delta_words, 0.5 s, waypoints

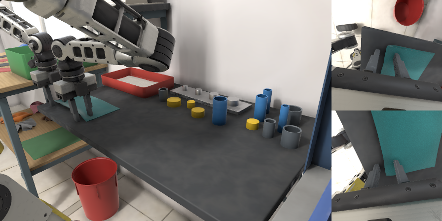R -274 321 712, 4 100 4, 70 -5 72, 34. L -409 321 846, 4 100 4, 70 -5 72, 34. Base. Camera 335, -2 41 91, 100 4 0

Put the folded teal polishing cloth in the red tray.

R right 4 down 1 away 3 tipaway 0 close 1 L right 3 down 1 away 2 tipaway 0 open 1 B500500500
